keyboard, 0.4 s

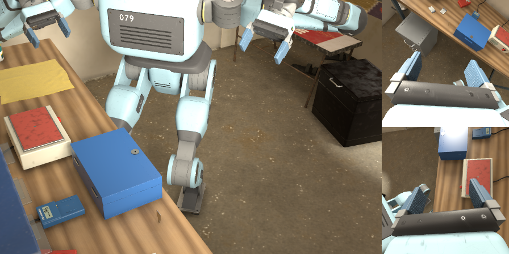R -410 590 1259, 55 63 -56, -74 4 -67, 94. L 199 526 1067, -46 64 -61, -82 -6 57, 94. Camera 1703, 2 59 81, 100 -3 0

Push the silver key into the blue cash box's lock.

L> a53 f33 s59 e4 l1
